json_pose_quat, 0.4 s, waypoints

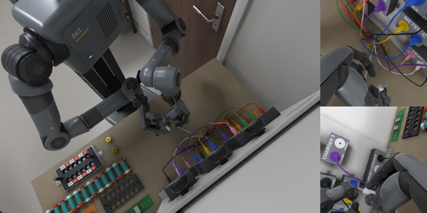R 465 -112 172, 97 22 -2, 19 -89 -42, 6, tips 16 32 123, 24 56 124, 6 54 124, -13 42 56. L 480 -95 192, -6 -69 -73, -54 -59 60, 10, tips 18 -28 108, 26 -65 108, 6 -44 76, -13 -41 67. Base. Camera 587 -229 911, -25 23 -94, 82 56 -8
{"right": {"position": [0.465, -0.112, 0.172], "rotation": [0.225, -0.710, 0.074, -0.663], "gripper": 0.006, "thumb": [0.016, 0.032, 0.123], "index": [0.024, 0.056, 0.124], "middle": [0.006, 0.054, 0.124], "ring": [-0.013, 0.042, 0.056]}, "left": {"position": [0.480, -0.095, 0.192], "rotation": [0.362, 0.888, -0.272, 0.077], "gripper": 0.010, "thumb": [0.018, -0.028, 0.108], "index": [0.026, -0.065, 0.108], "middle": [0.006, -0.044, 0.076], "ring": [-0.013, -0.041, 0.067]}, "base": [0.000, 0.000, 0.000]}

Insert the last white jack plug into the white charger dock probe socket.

{"right": {"position": [0.464, -0.113, 0.172], "gripper": 0.000, "thumb": [0.020, 0.059, 0.112], "index": [0.023, 0.041, 0.118], "middle": [0.006, 0.040, 0.116]}, "left": {"position": [0.480, -0.090, 0.198], "thumb": [0.017, -0.027, 0.108], "ring": [-0.013, -0.041, 0.066]}}
